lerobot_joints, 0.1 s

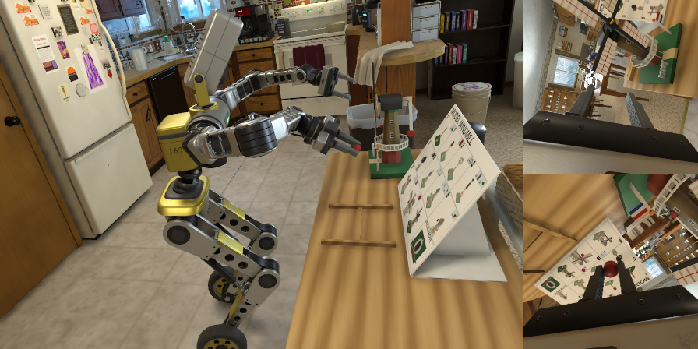R joints 116 51 -113 129 -138 80 -55, 507 -216 167, 83 -18 -52, 43 82 39, 25. L joints 97 63 -87 106 88 -24 -75, 576 166 249, 73 -62 -28, -29 8 -95, 56. Torso joints 255. Base. Camera 291 -1251 624, -7 90 -43, 99 0 -16
{"right_j1.pos": 116.2, "right_j2.pos": 51.2, "right_j3.pos": -113.2, "right_j4.pos": 128.9, "right_j5.pos": -138.1, "right_j6.pos": 80.3, "right_j7.pos": -55.0, "right_grip.pos": 23, "left_j1.pos": 96.7, "left_j2.pos": 62.7, "left_j3.pos": -87.3, "left_j4.pos": 105.8, "left_j5.pos": 87.9, "left_j6.pos": -23.9, "left_j7.pos": -75.0, "left_grip.pos": 51, "t1.pos": 255.5, "forward.pos": 0.0, "left.pos": 0.0, "turn_left.pos": 0.0}

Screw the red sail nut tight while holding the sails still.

{"right_j1.pos": 115.1, "right_j2.pos": 39.6, "right_j3.pos": -112.5, "right_j4.pos": 125.9, "right_j5.pos": -143.6, "right_j6.pos": 86.7, "right_j7.pos": -47.5, "right_grip.pos": 16, "left_j1.pos": 91.7, "left_j2.pos": 58.8, "left_j3.pos": -84.0, "left_j4.pos": 100.4, "left_j5.pos": 99.1, "left_j6.pos": -19.0, "left_j7.pos": -95.3, "left_grip.pos": 51, "t1.pos": 255.8, "forward.pos": 0.0, "left.pos": -0.1, "turn_left.pos": 0.0}
